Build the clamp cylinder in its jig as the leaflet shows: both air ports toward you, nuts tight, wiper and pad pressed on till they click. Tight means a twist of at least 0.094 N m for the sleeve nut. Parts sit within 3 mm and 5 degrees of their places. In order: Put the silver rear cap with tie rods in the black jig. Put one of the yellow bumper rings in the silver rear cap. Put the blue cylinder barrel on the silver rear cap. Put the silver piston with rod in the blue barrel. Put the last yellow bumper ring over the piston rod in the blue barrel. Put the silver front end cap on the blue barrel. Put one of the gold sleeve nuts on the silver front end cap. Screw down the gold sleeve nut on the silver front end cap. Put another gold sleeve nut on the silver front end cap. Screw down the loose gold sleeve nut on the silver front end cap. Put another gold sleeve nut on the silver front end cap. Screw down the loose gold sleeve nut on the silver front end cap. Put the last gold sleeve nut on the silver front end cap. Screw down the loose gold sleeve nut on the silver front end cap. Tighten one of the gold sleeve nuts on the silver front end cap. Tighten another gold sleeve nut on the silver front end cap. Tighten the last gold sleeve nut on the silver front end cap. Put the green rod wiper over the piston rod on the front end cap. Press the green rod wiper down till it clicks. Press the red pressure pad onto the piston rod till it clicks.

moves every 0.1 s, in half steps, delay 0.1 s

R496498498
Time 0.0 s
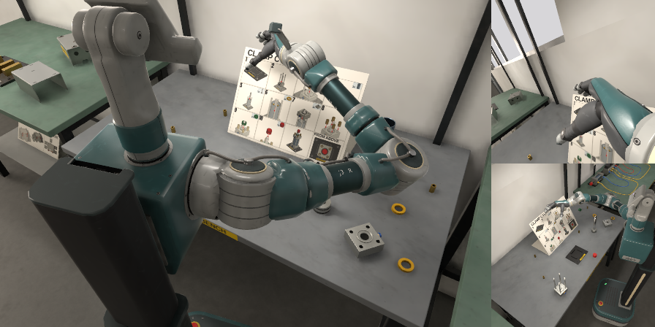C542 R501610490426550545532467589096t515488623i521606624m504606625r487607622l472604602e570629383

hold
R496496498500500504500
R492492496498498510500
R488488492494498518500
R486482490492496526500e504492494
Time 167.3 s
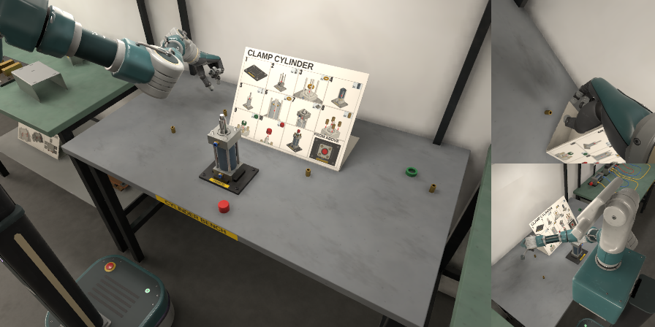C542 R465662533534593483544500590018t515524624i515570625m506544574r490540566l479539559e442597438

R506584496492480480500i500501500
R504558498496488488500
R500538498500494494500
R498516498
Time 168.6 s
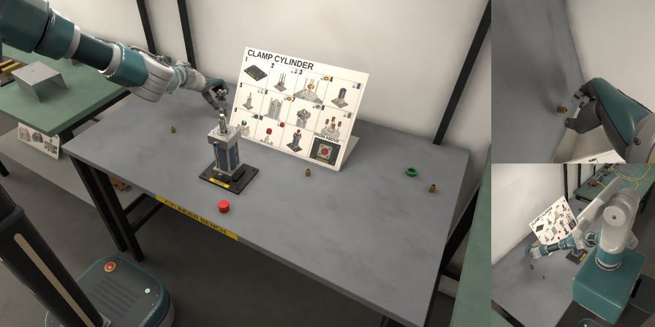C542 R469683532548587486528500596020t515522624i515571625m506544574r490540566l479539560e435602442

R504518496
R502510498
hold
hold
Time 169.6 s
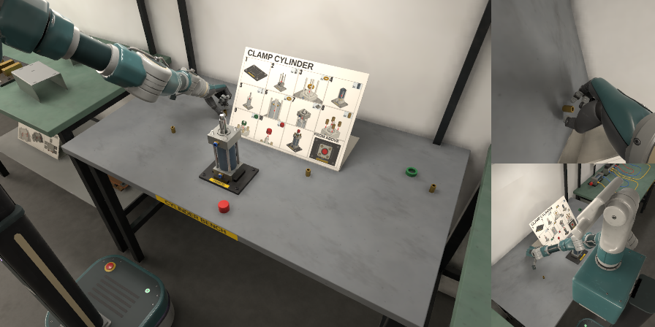C542 R471688531548587487527500596017t515525624i515569625m506544574r490540566l479539560e433602443

Rt500504500i500496500
Rt500504500i500496500
Rt500504500i500496500
Rt500504500i500496500
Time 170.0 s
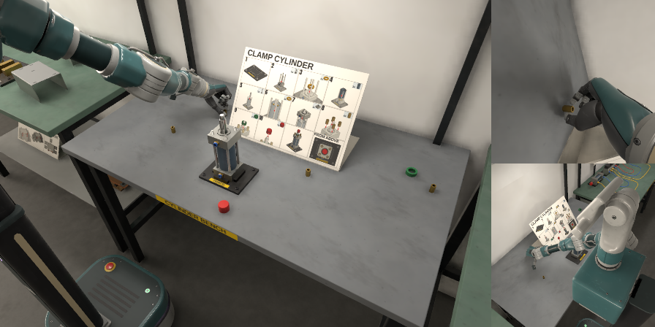C542 R471688531548587487527500596008t515531624i516564625m506544574r490540566l479539560e433602443

Rt500504500i500495500
Rt500504500i500495500
Rt500504500i501495500
Rt500503499i500497499
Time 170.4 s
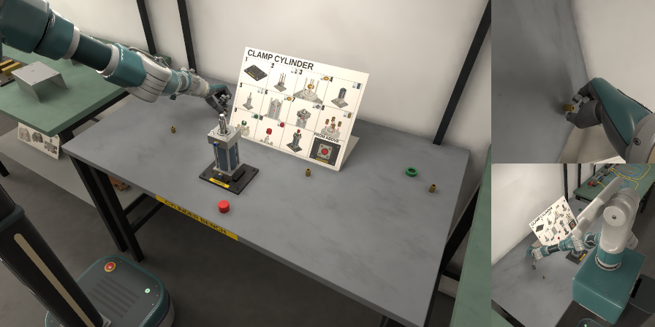C542 R471688531548587487527500596003t515534625i515560626m506544574r490540566l479539560e433602443

Rt501507497i501493497m500500498r500500498l500500498
Rt501511496i502489496m500500497r500500497l501500497
Rm500500497r500500497
R496498498t501511497m500500497r500500497l501501497
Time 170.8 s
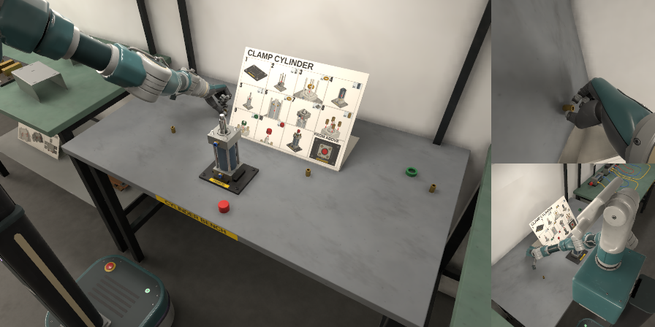C542 R471688531548587487527500596001t515535624i516558625m506544572r490540564l479539557e433602443

Rm500500497r500500497
R498492498m500500497r500500497l500500498
R498482498m500500497r500500497l500500498
R498460498
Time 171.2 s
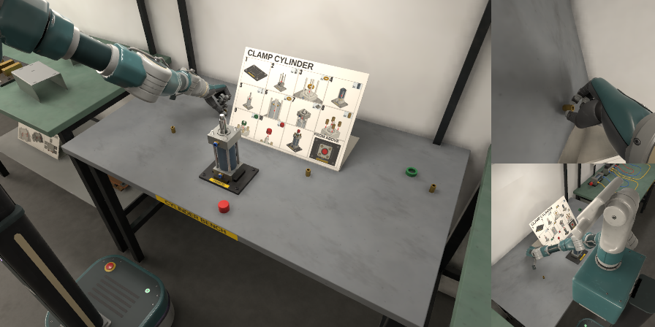C542 R471687531548587487527500596001t515536624i516559625m506544569r490540561l479540555e433602443

R498438498m500500497r500501497l500501498
R498414500
R496402500m500500497l500501498e546466477
R496394500e546460481
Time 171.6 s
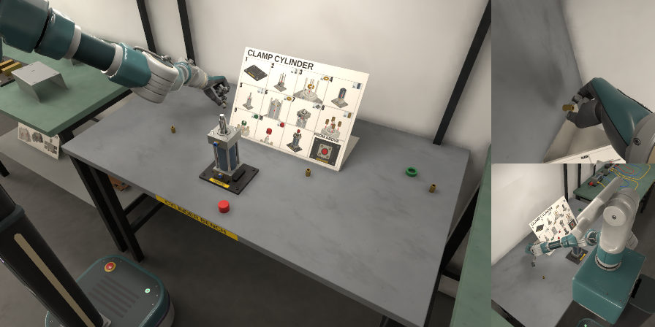C542 R471676531549586487527499596001t515536624i516559625m507544566r490541557l479541552e440600438

R498392500m500501498r499501499l500501499
R498392500
R498392500
R498394500r500502499
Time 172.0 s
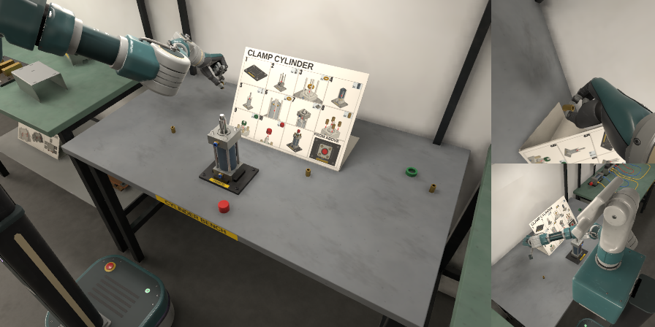C542 R471655531549587488526499596001t515536624i516559625m507545563r490541556l478542551e448592433

R498392500
R498392500e526456502
R496394500e526454502
R498398500
